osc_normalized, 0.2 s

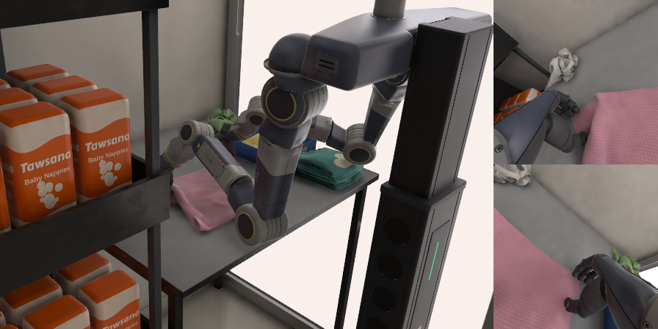R 542 -50 816, 4 0 -100, 100 3 4, 44, tips 15 18 124, 21 76 126, 4 76 125, -13 76 121, -27 78 110. L 519 219 815, 4 2 -100, -88 -48 -4, 38, tips 15 -21 124, 21 -73 125, 4 -74 125, -13 -73 122, -28 -75 109. Base. Camera -556 1014 1560, 61 -66 -44, -71 -70 6

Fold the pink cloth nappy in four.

[0.000, 0.000, 0.000, 0.000, 0.000, 0.000, 0.45, 0.000, 0.091, -0.013, 0.000, -0.047, -0.006, 0.000, -0.024, -0.006, 0.000, -0.012, 0.000, 0.000, -0.025, 0.000, 0.000, 0.000, 0.000, 0.000, 0.000, 0.000, 0.55, 0.007, -0.088, -0.020, 0.000, 0.050, -0.013, 0.000, 0.025, -0.007, 0.000, 0.019, 0.000, 0.000, 0.019, 0.000, 0.000, 0.000, 0.000]
